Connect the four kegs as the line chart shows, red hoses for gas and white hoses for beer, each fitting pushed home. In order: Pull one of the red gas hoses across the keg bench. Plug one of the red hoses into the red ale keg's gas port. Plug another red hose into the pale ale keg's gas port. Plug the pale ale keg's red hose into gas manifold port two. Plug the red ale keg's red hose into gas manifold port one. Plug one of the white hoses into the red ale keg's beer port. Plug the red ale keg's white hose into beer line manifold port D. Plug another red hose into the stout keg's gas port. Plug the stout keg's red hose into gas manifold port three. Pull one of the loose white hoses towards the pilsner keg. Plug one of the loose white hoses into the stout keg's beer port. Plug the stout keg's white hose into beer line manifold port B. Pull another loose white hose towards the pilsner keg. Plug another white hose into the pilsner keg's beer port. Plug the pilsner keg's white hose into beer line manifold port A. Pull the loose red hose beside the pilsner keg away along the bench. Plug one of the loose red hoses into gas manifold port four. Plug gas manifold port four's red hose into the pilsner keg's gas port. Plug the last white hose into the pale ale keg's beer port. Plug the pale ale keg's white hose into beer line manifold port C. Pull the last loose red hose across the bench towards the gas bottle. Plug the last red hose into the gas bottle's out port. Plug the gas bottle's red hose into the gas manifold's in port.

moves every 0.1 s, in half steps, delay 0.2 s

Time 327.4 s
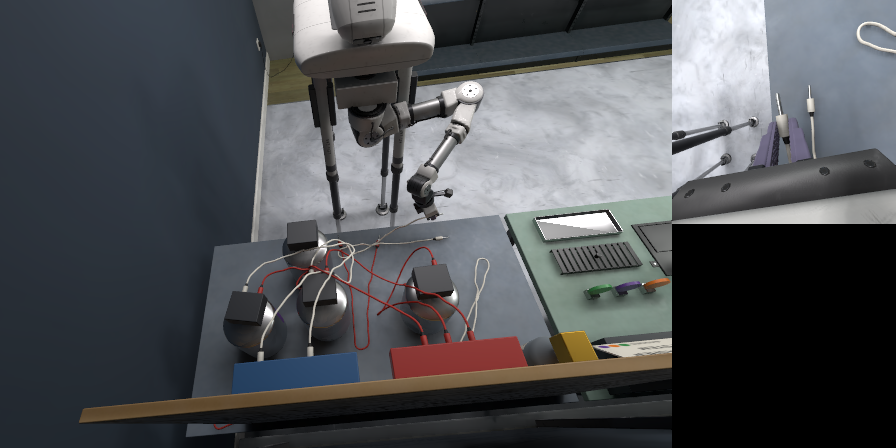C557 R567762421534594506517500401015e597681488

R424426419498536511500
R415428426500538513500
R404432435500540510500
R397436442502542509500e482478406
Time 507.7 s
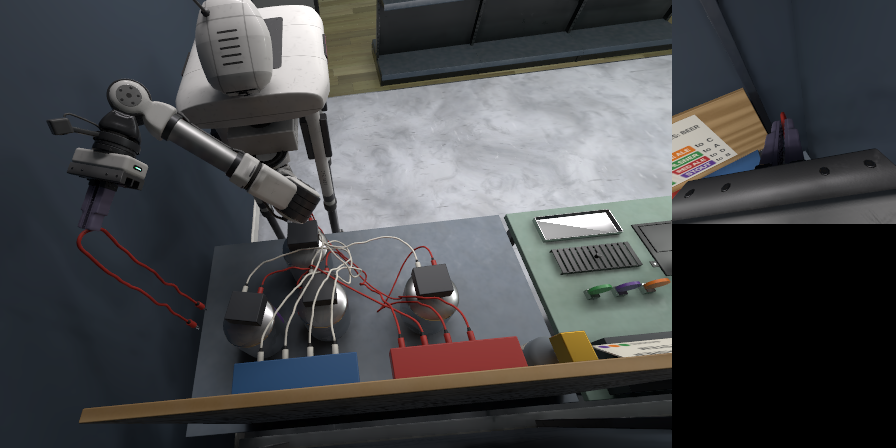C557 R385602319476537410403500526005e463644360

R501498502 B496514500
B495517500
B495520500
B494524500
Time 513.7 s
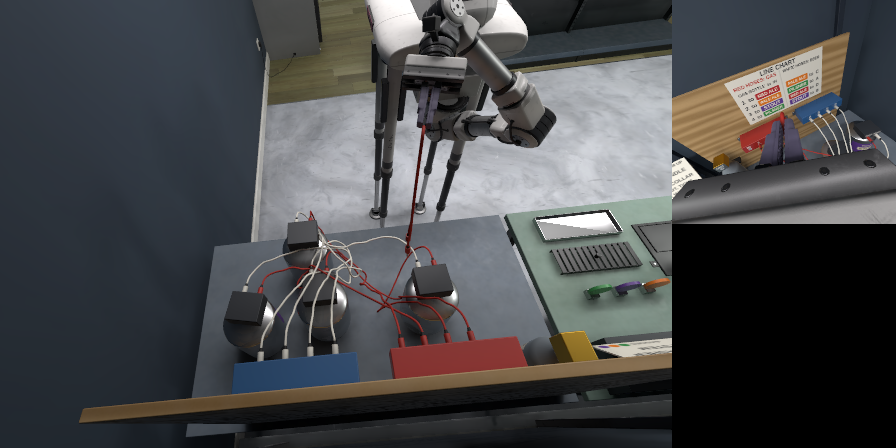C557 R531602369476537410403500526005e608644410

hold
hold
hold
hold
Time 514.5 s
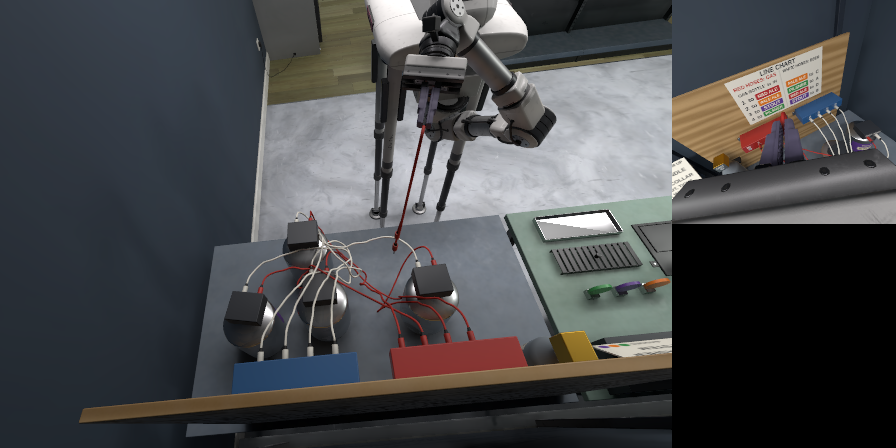C557 R531602369476537410403500526005e608644410

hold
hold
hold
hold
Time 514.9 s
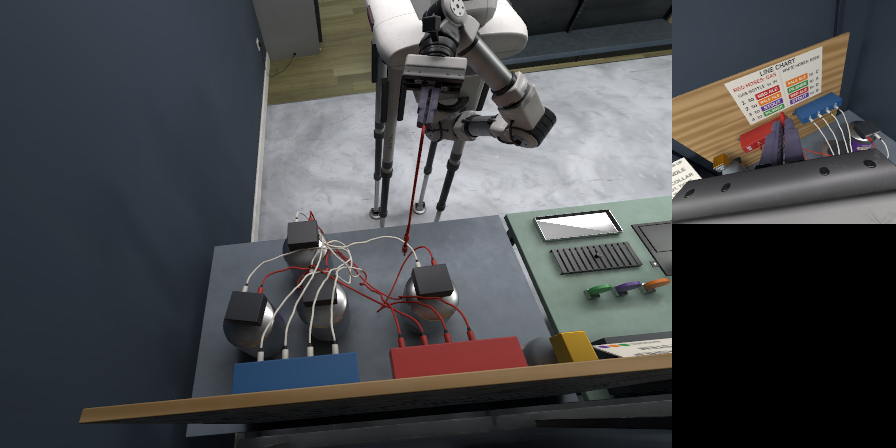C557 R531602369476537410403500526005e608644410

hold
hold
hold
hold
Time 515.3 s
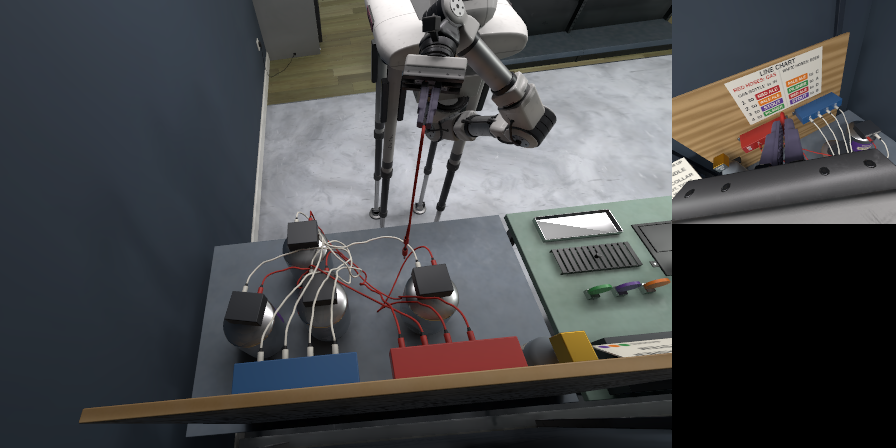C557 R531602369476537410403500526005e608644410

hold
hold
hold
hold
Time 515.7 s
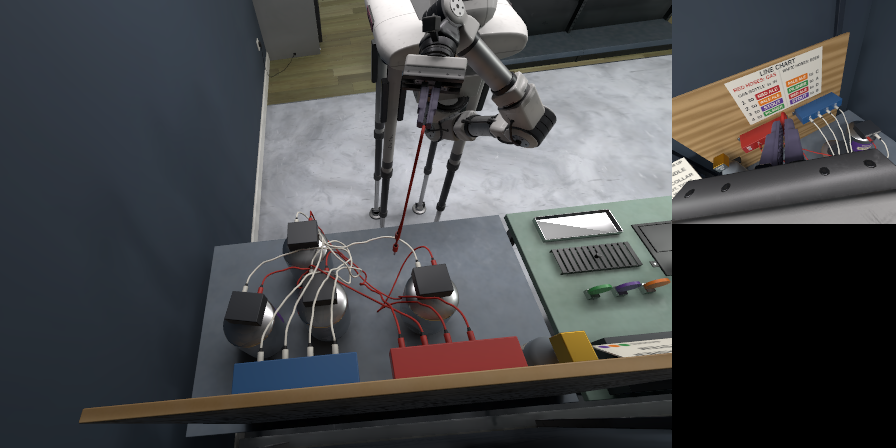C557 R531602369476537410403500526005e608644410

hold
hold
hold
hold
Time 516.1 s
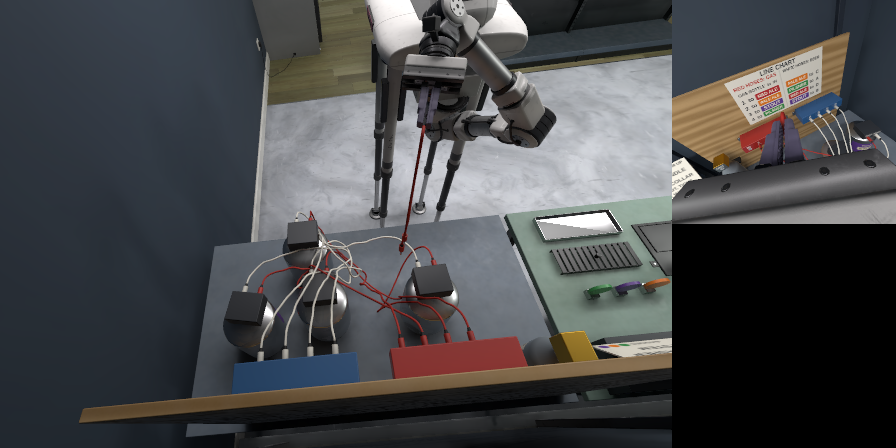C557 R531602369476537410403500526005e608644410

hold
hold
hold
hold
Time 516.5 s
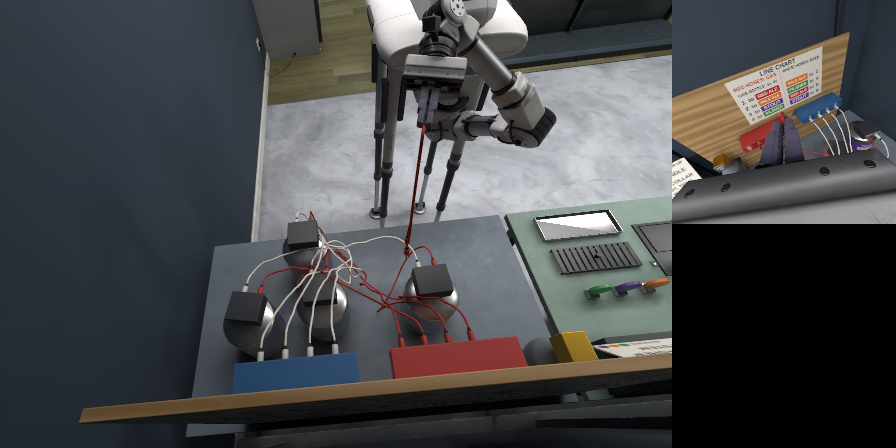C557 R531602369476537410403500526005e608644410

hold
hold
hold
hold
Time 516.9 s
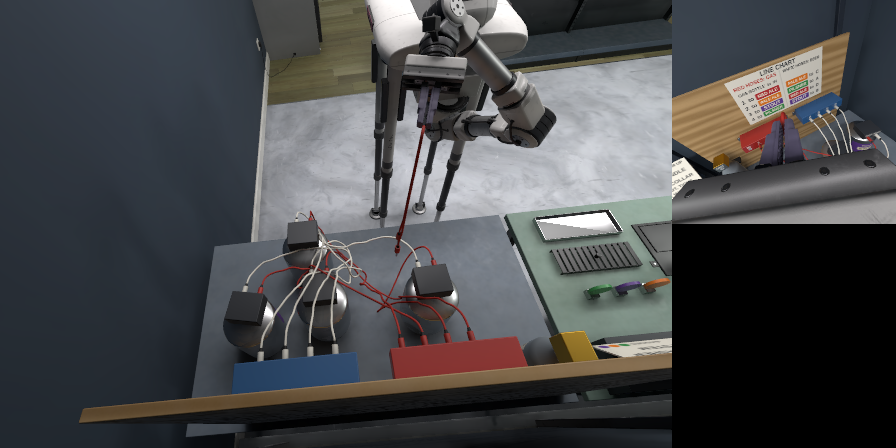C557 R531602369476537410403500526005e608644410

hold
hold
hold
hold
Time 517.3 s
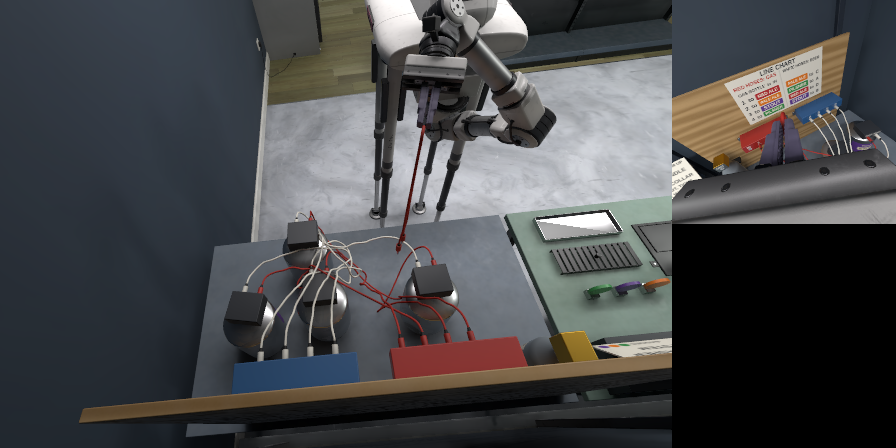C557 R531602369476537410403500526005e608644410

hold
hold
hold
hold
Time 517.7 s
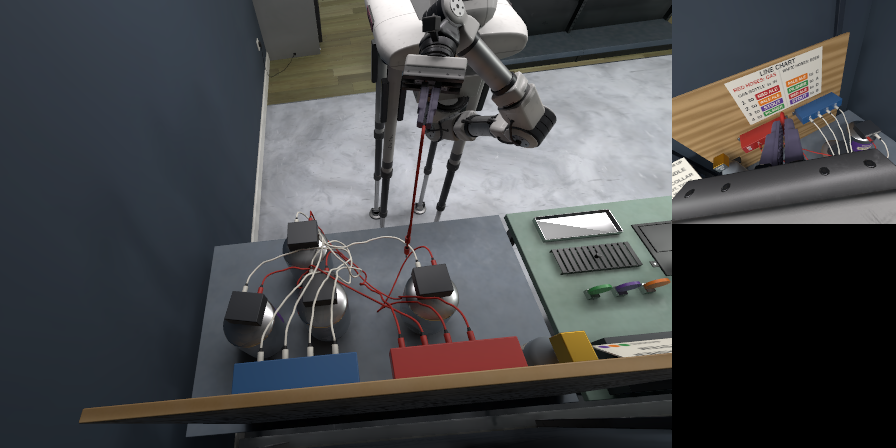C557 R531602369476537410403500526005e608644410

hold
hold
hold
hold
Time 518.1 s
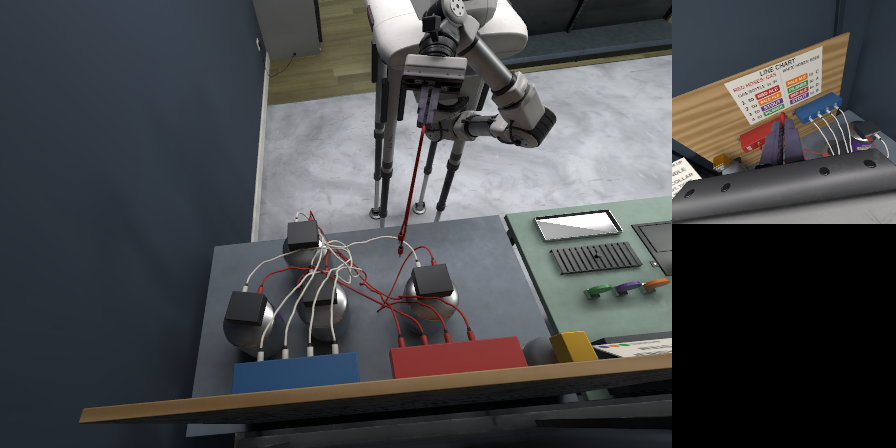C557 R531602369476537410403500526005e608644410

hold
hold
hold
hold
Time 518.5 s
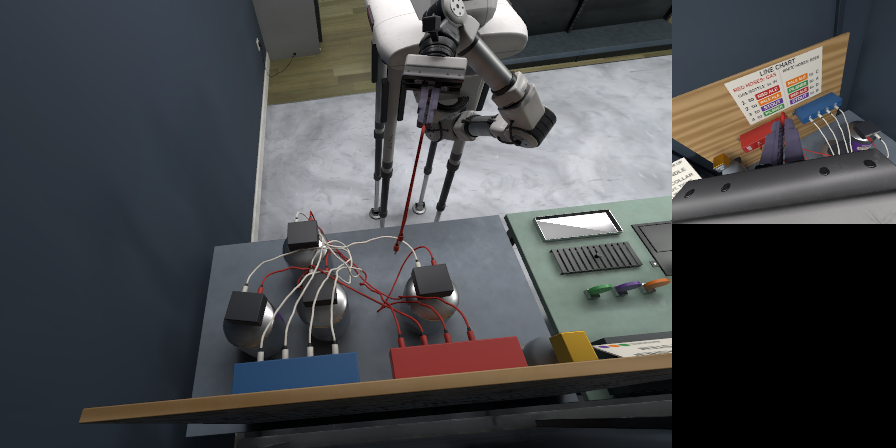C557 R531602369476537410403500526005e608644410

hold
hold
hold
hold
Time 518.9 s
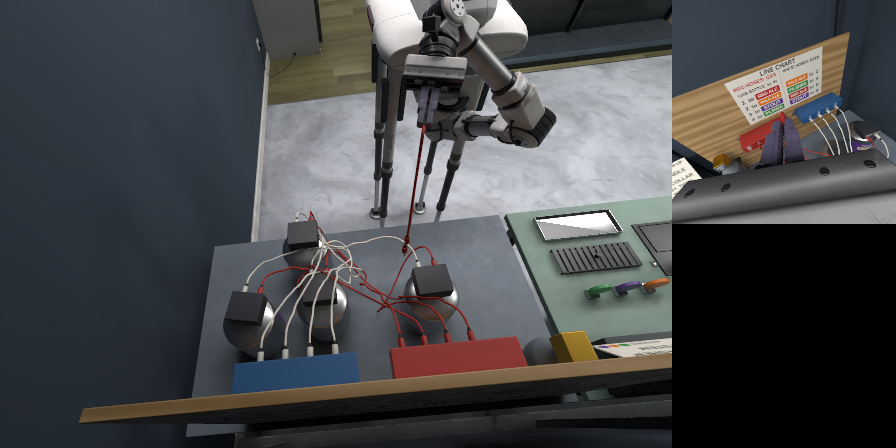C557 R531602369476537410403500526005e608644410

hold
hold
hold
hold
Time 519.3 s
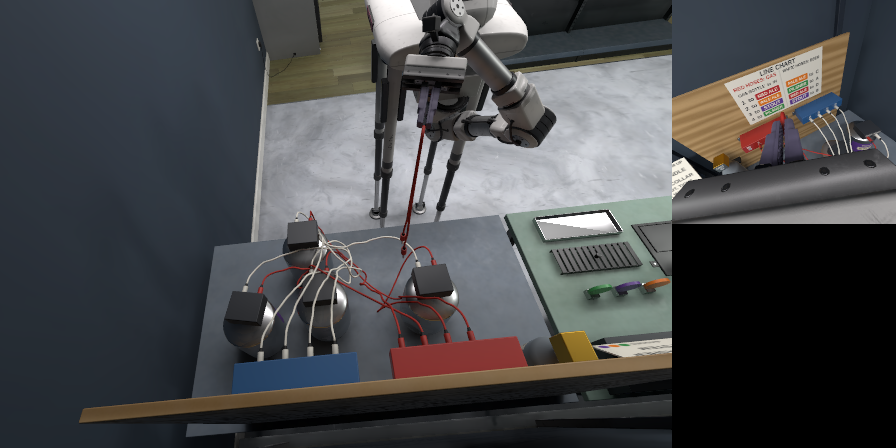C557 R531602369476537410403500526005e608644410

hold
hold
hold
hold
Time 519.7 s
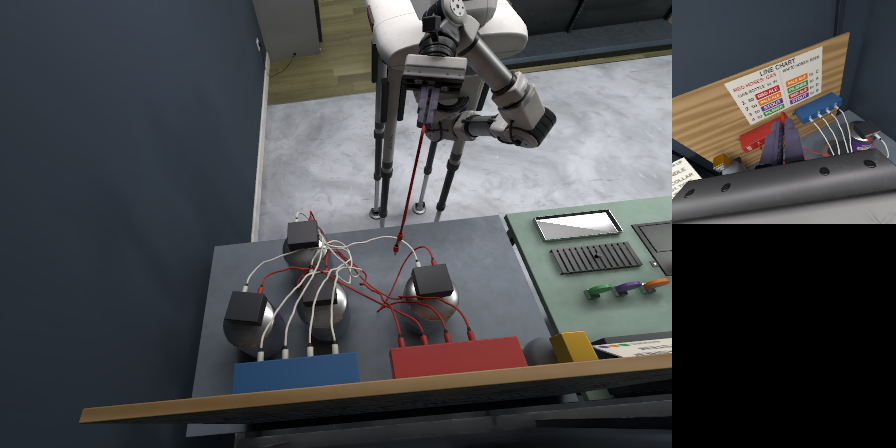C557 R531602369476537410403500526005e608644410

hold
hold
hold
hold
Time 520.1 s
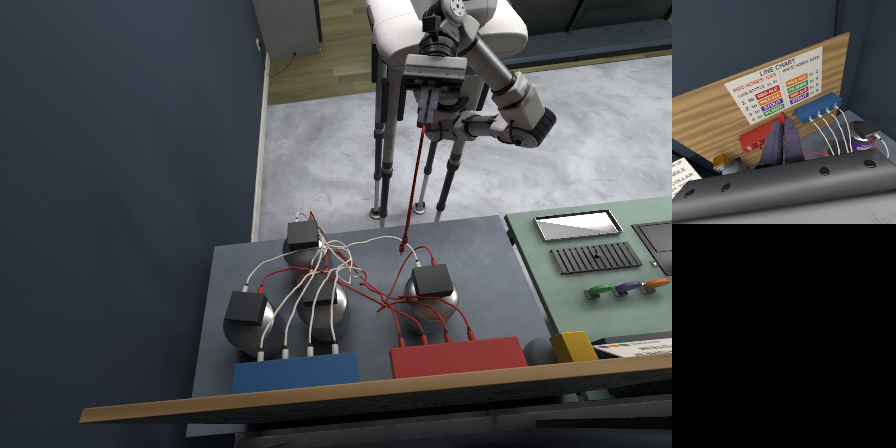C557 R531602369476537410403500526005e608644410

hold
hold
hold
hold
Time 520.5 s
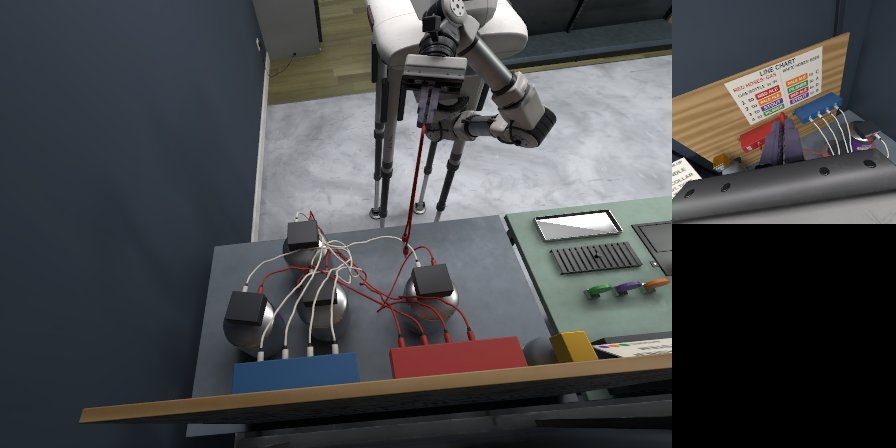C557 R531602369476537410403500526005e608644410

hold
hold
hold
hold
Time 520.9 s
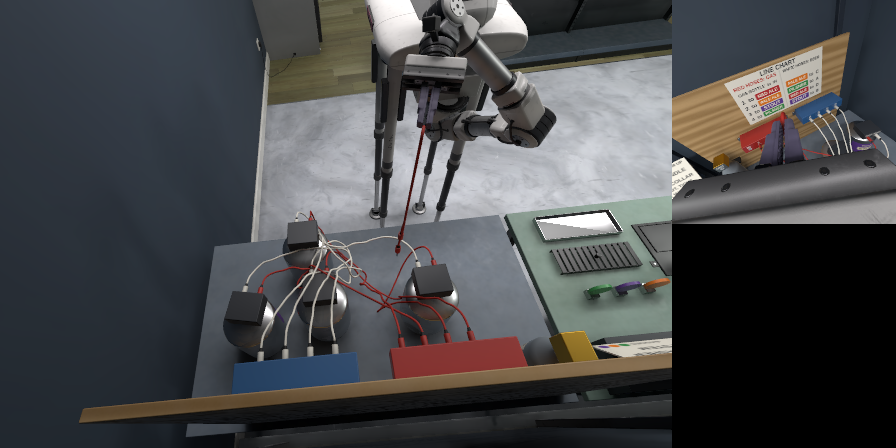C557 R531602369476537410403500526005e608644410

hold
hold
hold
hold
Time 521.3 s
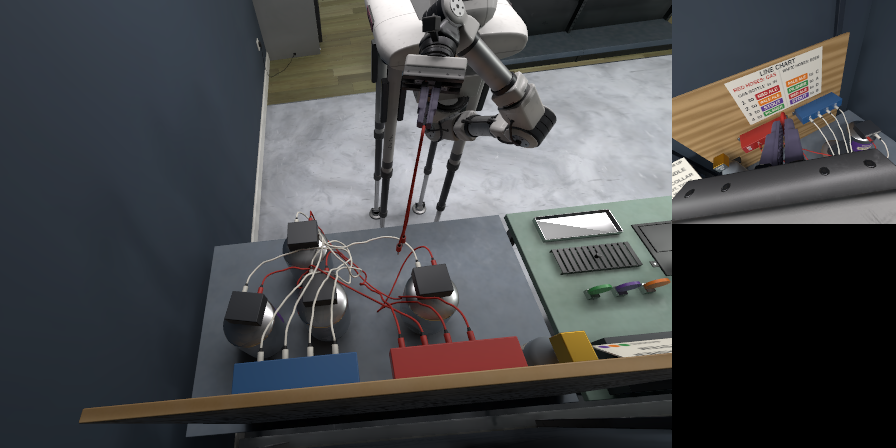C557 R531602369476537410403500526005e608644410

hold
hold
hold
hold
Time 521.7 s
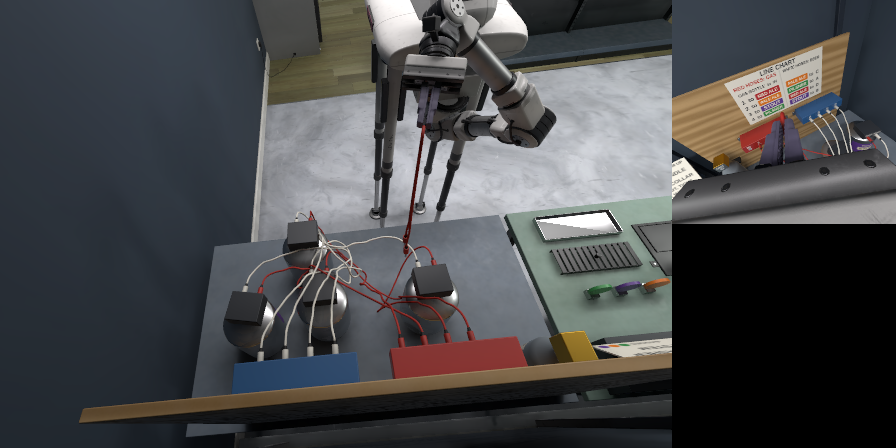C557 R531602369476537410403500526005e608644410

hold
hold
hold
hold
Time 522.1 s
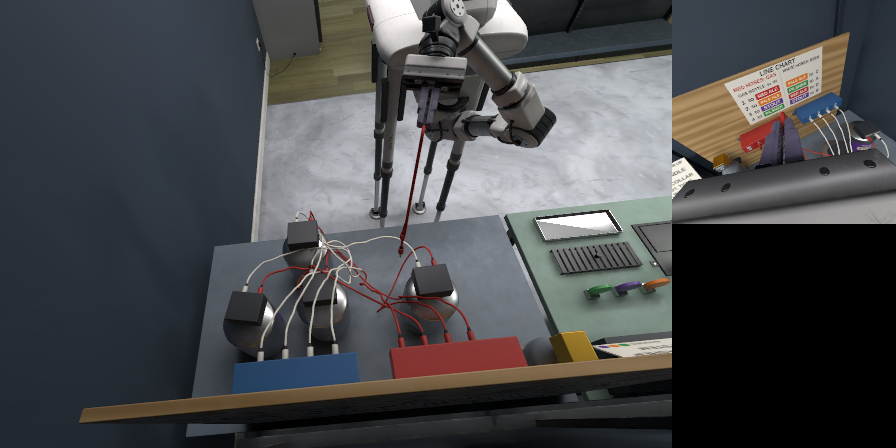C557 R531602369476537410403500526005e608644410

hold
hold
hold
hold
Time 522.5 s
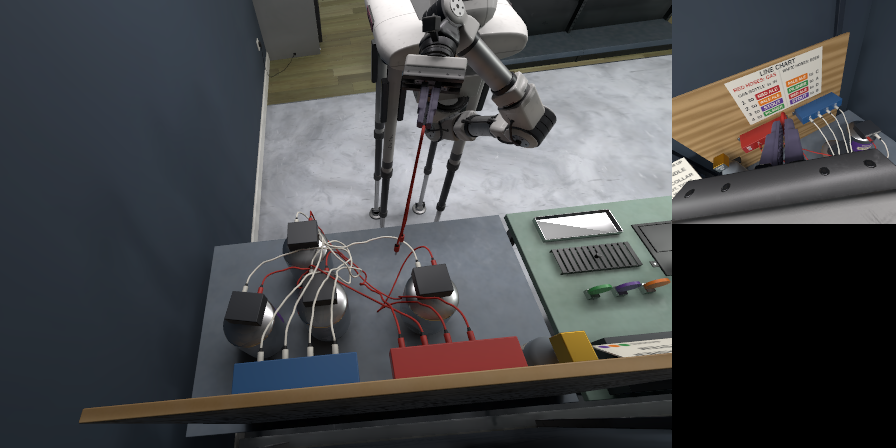C557 R531602369476537410403500526005e608644410

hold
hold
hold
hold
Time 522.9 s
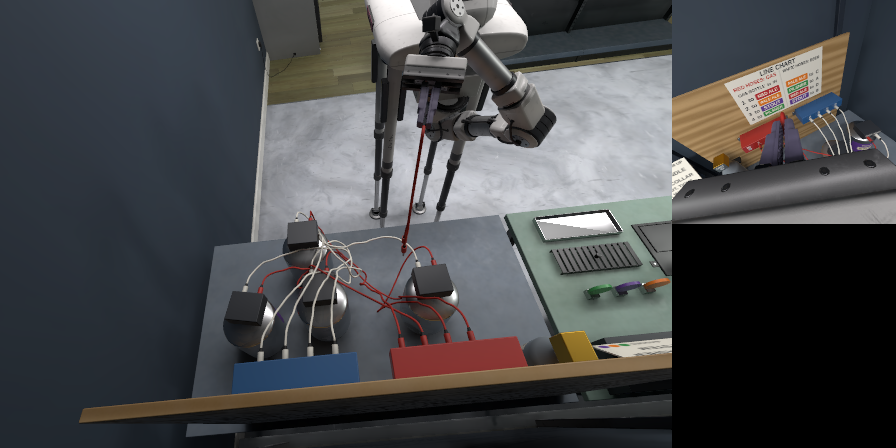C557 R531602369476537410403500526005e608644410

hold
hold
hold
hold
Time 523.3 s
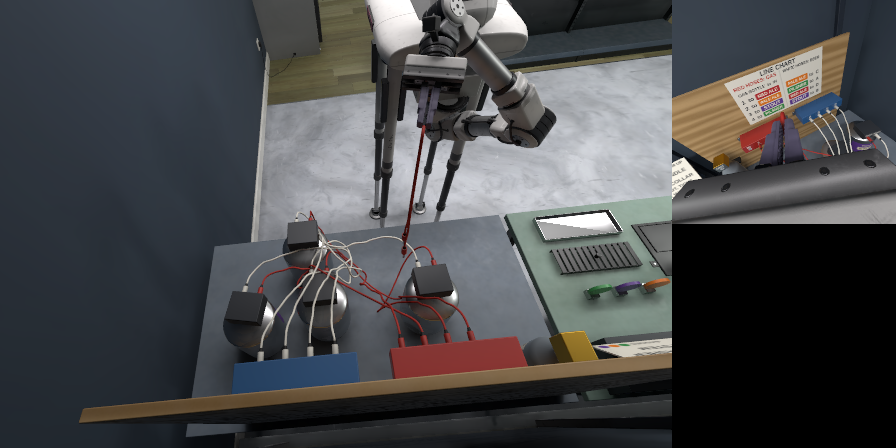C557 R531602369476537410403500526005e608644410

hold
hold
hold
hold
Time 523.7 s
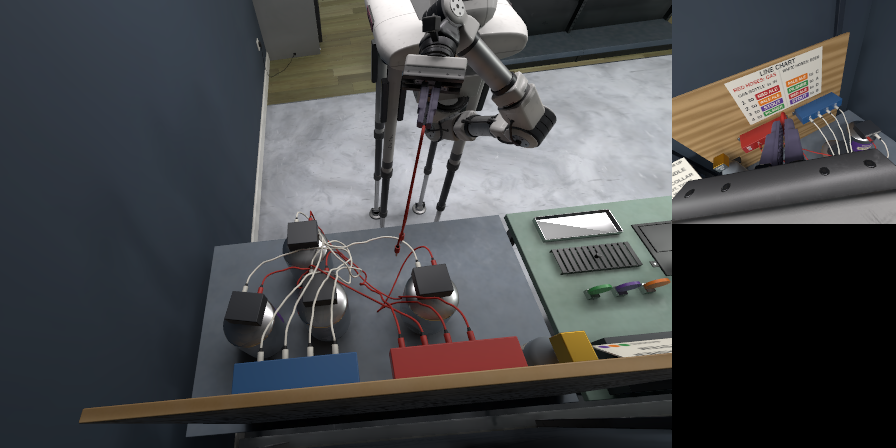C557 R531602369476537410403500526005e608644410

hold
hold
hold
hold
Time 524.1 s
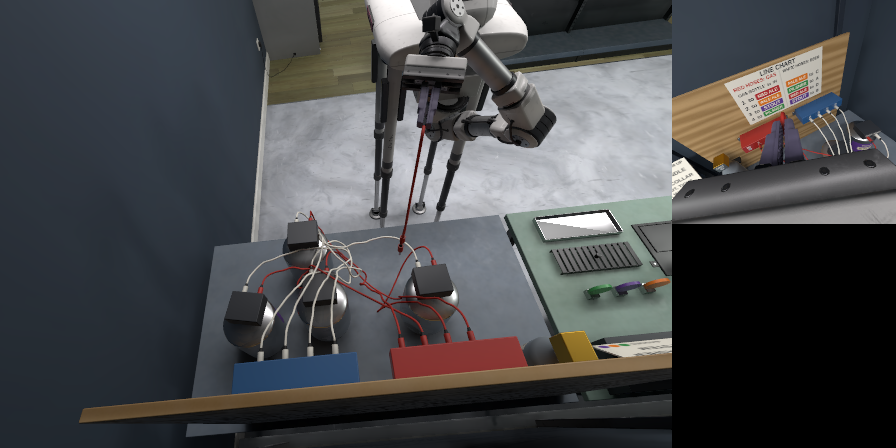C557 R531602369476537410403500526005e608644410

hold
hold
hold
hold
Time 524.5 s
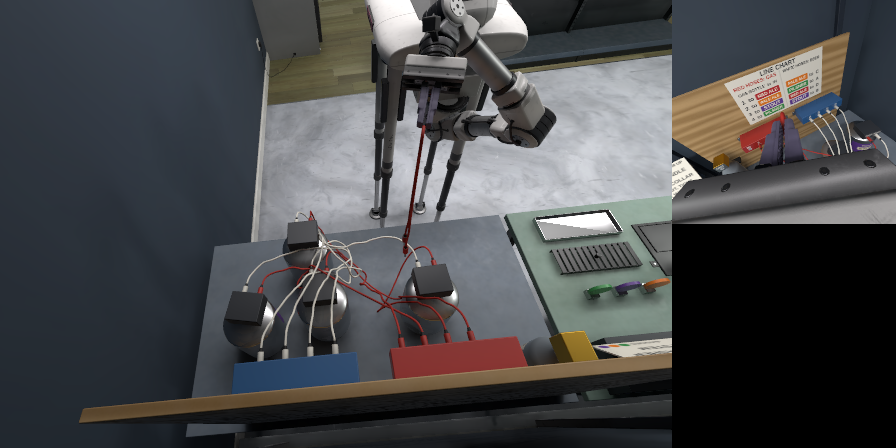C557 R531602369476537410403500526005e608644410

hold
R510514513503508500500
R520532527506518498500
R531550542510526497500
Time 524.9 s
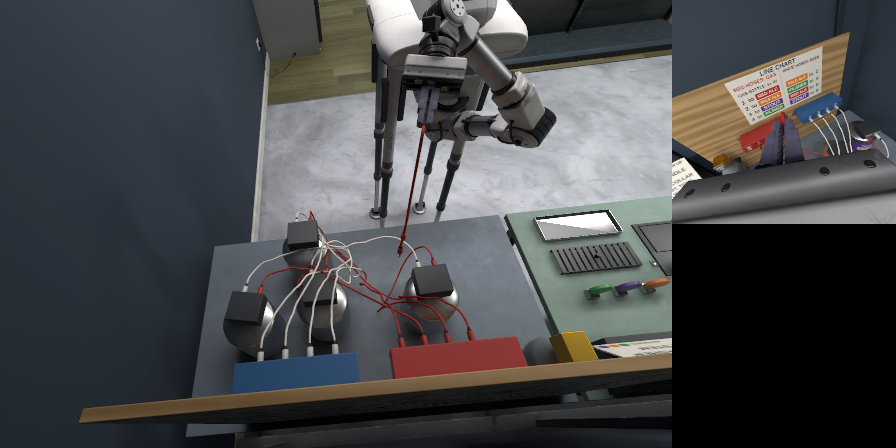C557 R531603370475538411404500527005e609645410

R537560550512532496500e558558497
R541566554514534495500e581550522
R543566558514536492500e589548536
R544566559514536492500e584552539
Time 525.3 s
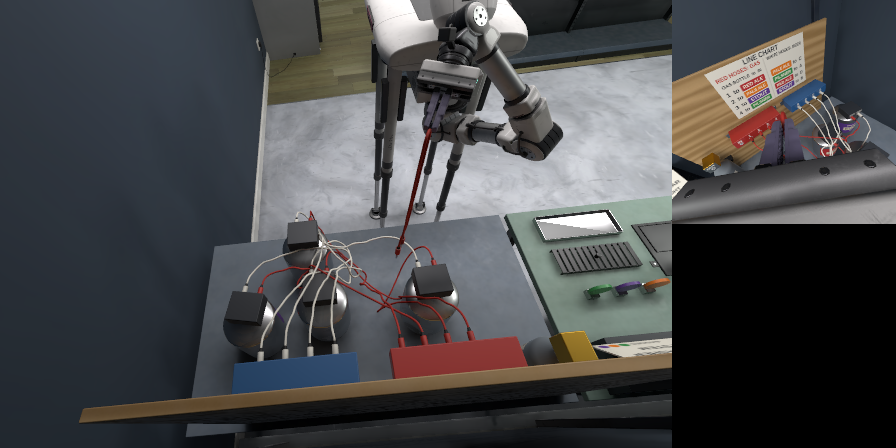C557 R538614379459545421411500546005e621656410

R542568559513536490500e567558530
R542570556513534490500e565560534
R541574554511534492500e552570523
R538578551511532492500e537578510
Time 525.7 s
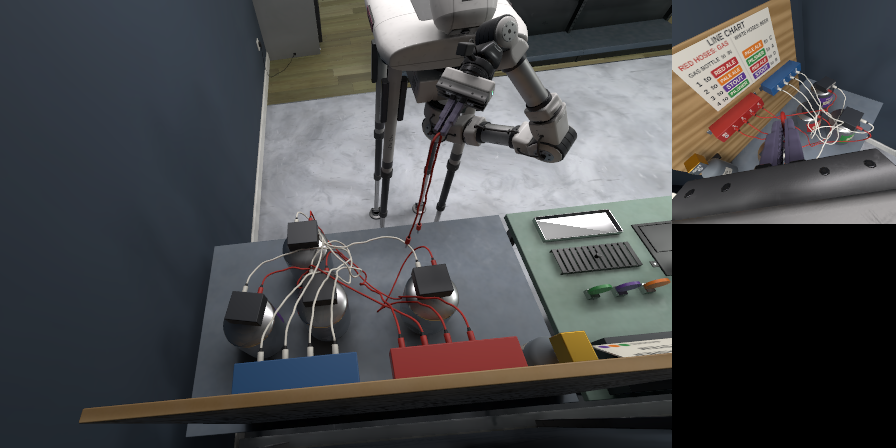C557 R547628391444554437425500566005e636667416

R532584546510530490500e526584501
R524588535507526490500e535572524
R519592528506522491500e536572531
R516594521507518492500
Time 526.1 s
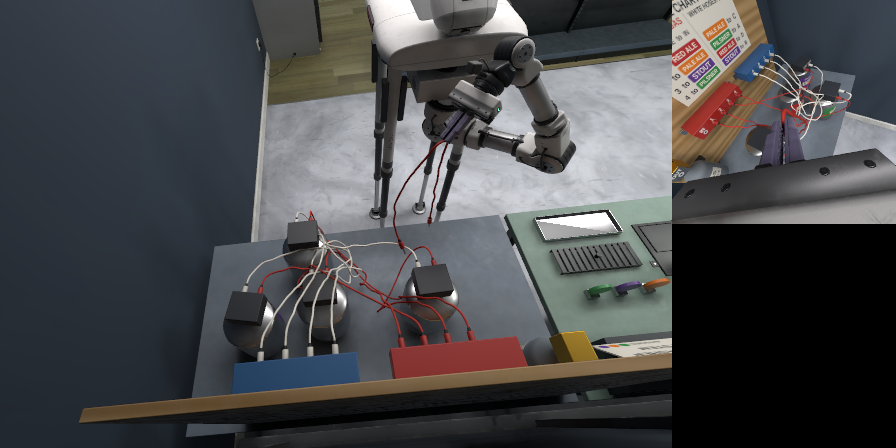C557 R554645400436561452440500580005e643683419

R513594510507514492500
R516590498505510494500
R523582490504508492500e508580517
R531574482504504492500e520560540
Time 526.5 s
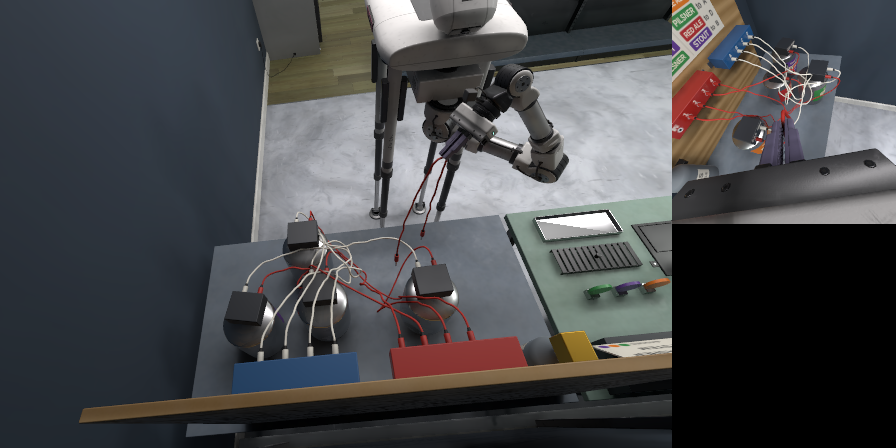C557 R557664402435565461449500586005e646700422

R535568474504500492500e523548548
R540566467504498492500e519550546
R546570461504498492500e520542553
R554572452506498491500e520546553
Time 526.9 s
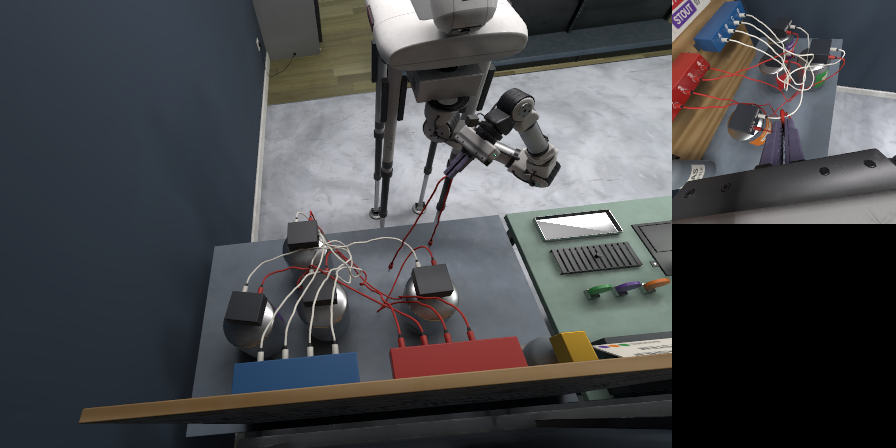C557 R563678398437569464451500587005e650712430

R562574449506496491500e518536557
R567578442506494488500e515530554
R572578439506494488500e509530546
R572578439506494488500e510520540
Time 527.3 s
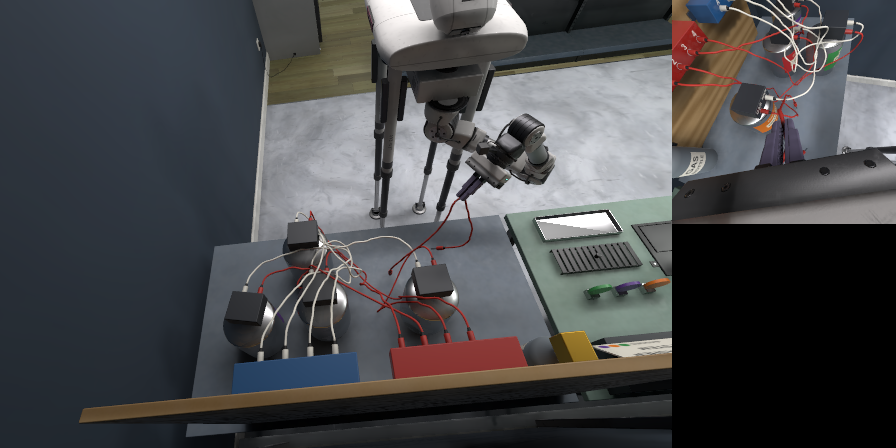C557 R575693387443575466449500586005e654720442

R573578440506494488500e513508540
R573578440508492487500e509506528
R572578439506492488500e499516516
R572580439506494488500
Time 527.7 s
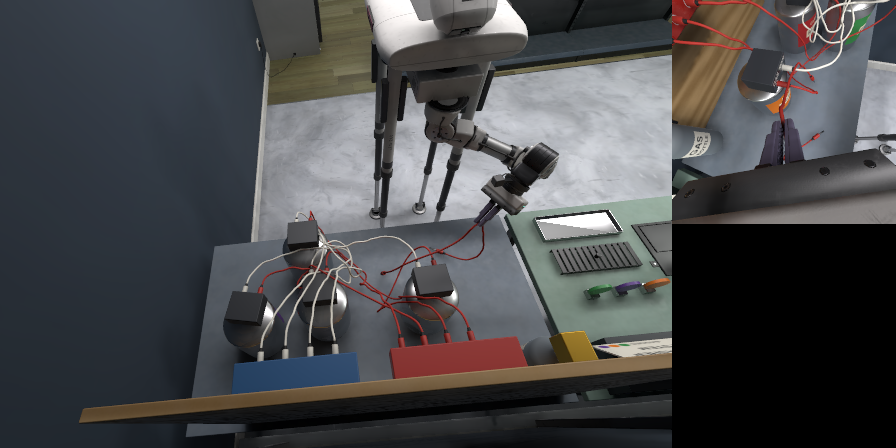C557 R591711373451581468445499584005e655724449

R572580439506494488500
R568582441509494488500
R564584442509492488500
R561588442508492487500e493508490
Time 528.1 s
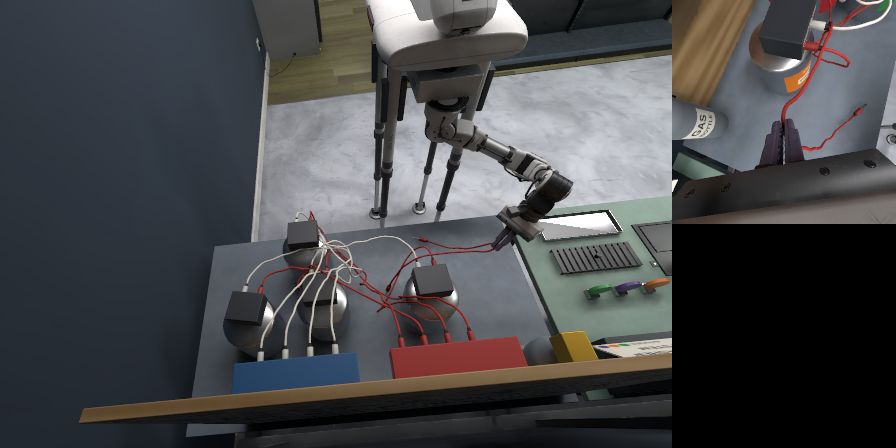C557 R604726362457585470442499582005e654728449

R557592442506492488500e494504489
R554594445506494488500
R552596446507492490500
R549598448507492490500
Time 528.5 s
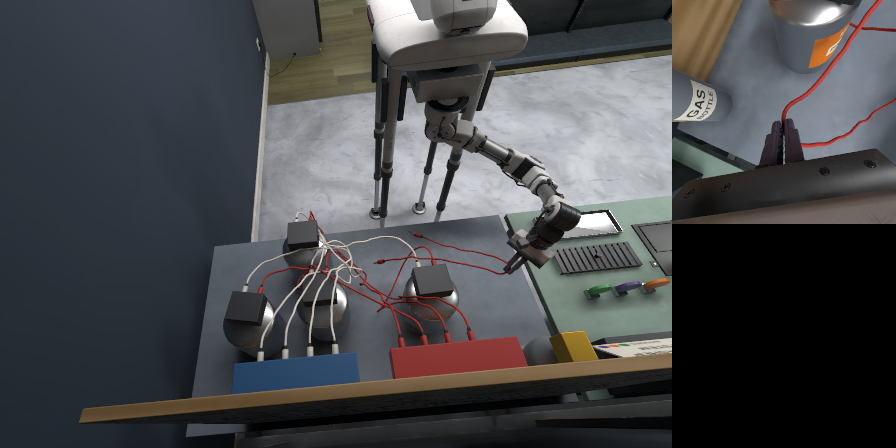C557 R616745351465590473439499579005e652730447

R544600449507492490500
R543600450506492488500
R538600451507492490500
R537598452507492490500
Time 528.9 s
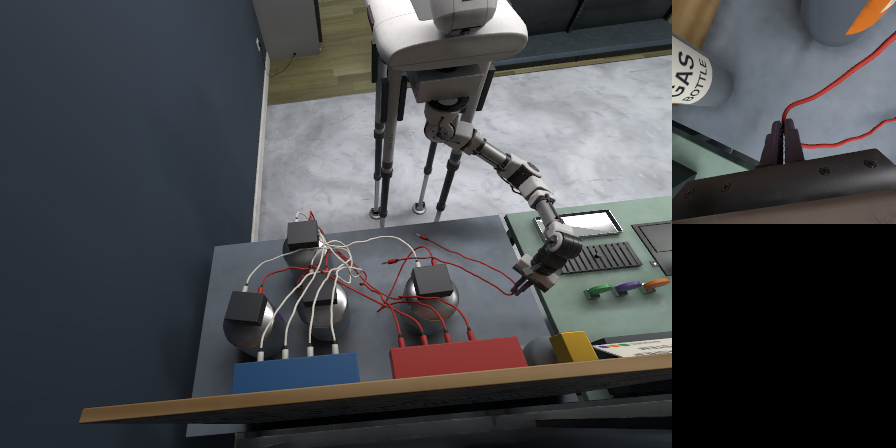C557 R625765341472593477435499576005e648733442

R533588458507492490500
R526566468504494492500
R518542477504496495500
R508520487500498497500
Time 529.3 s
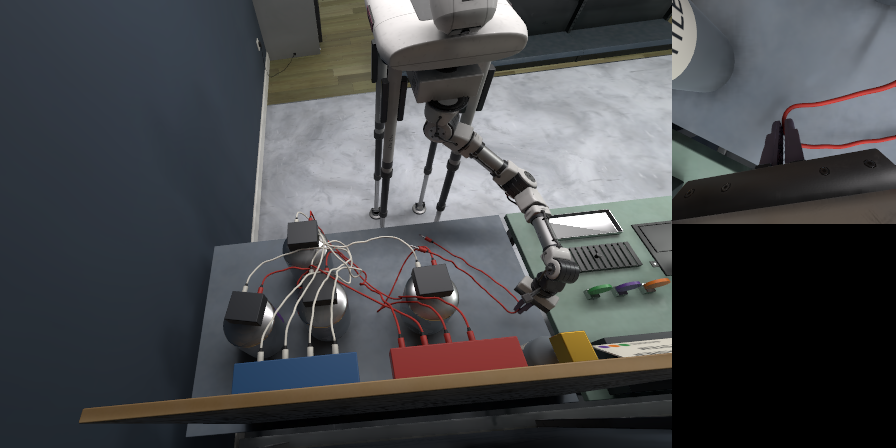C557 R632783333479596481431499573005e643735434

hold
hold
hold
hold
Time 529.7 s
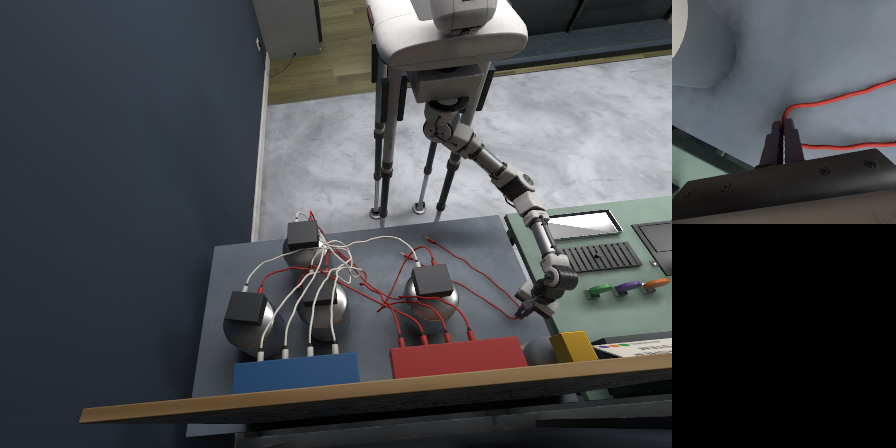C557 R633786331480596481431500572005e642735433

hold
hold
R499498498
hold
R499500498
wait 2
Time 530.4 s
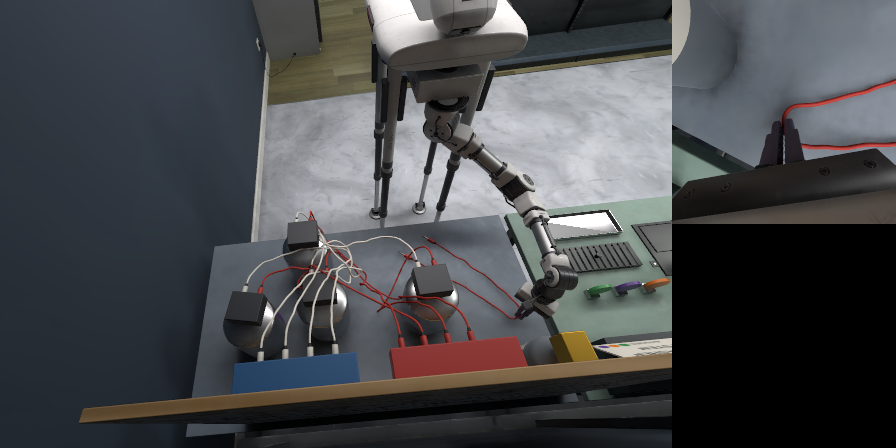C557 R633785331480596481431500572005e642735432

R500500500500500500521
hold
hold
hold
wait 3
